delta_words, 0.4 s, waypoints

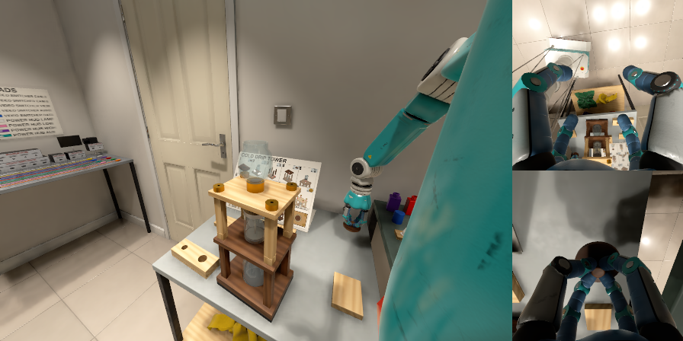R 353 393 523, 0 100 1, 29 1 -96, 9, tips 0 -11 122, 12 0 122, 0 11 122, -10 0 122. L -383 -50 -189, 0 100 0, -98 0 -18, 77, tips 0 45 123, 45 0 123, 0 -46 123, -46 0 123. Base. Head -50 20. Camera 485, 0 34 94, 100 0 0

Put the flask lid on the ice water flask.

R left 74 up 117 near 33 ccw 19 close 9t500529476i461500462m500460459r540500459 L right 0 open 1t500500500i500500500m500499500r500500500 B500500500
